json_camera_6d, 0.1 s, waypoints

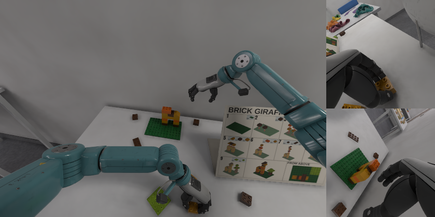R 176 -42 593, 5 55 83, -98 -11 13, 64, tips 15 7 124, 21 86 126, 4 86 126. L 105 341 447, -5 88 47, -98 -13 14, 25, tips 15 -26 124, 20 -66 126, 4 -66 125. Base. Head 2 42. Camera 573, 0 -74 -67
{"right": {"position": [0.176, -0.042, 0.593], "rotation": [-0.167, 0.828, -0.535, -0.985, -0.112, 0.134], "gripper": 0.064, "thumb": [0.015, 0.007, 0.124], "index": [0.021, 0.086, 0.126], "middle": [0.004, 0.086, 0.126]}, "left": {"position": [0.105, 0.341, 0.447], "rotation": [-0.180, 0.458, -0.871, -0.983, -0.126, 0.137], "gripper": 0.025, "thumb": [0.015, -0.026, 0.124], "index": [0.020, -0.066, 0.126], "middle": [0.004, -0.066, 0.125]}, "base": [0.000, 0.000, 0.000], "head": [0.036, 0.731]}

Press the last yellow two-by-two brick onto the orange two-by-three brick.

{"right": {"position": [0.176, -0.042, 0.593], "rotation": [-0.167, 0.828, -0.536, -0.985, -0.111, 0.136], "gripper": 0.064, "thumb": [0.014, 0.007, 0.124], "index": [0.021, 0.086, 0.126], "middle": [0.004, 0.087, 0.126]}, "left": {"position": [0.105, 0.323, 0.432], "rotation": [-0.180, 0.458, -0.871, -0.982, -0.126, 0.137], "gripper": 0.011, "thumb": [0.018, -0.058, 0.111], "index": [0.020, -0.044, 0.117], "middle": [0.005, -0.053, 0.120]}, "base": [0.000, 0.000, 0.000], "head": [0.037, 0.731]}
